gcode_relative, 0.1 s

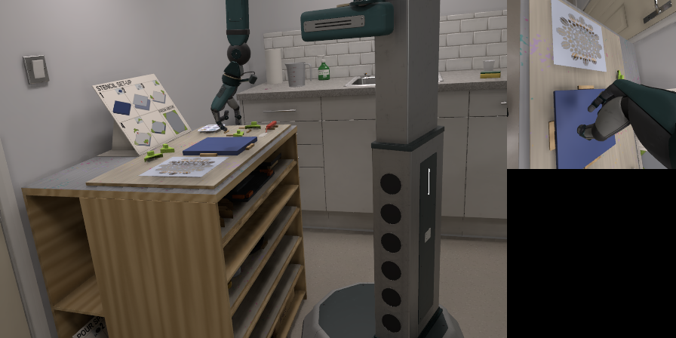R 436 197 954, 4 -39 -92, 49 81 -32, 19, tips 15 22 124, 15 70 125, 6 43 75. Base. Camera -603 1275 1227, 64 -72 -28, -76 -64 -9

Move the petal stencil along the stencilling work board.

G91 G1 X2.6 Y24.1 Z-0.1 A-1.6 B0.3 C6.0 S9.9
M100 (thumb) 1.0 12.1 -1.0
M100 (index) 2.1 -11.5 -3.0
M100 (middle) 0.0 -1.0 -1.0
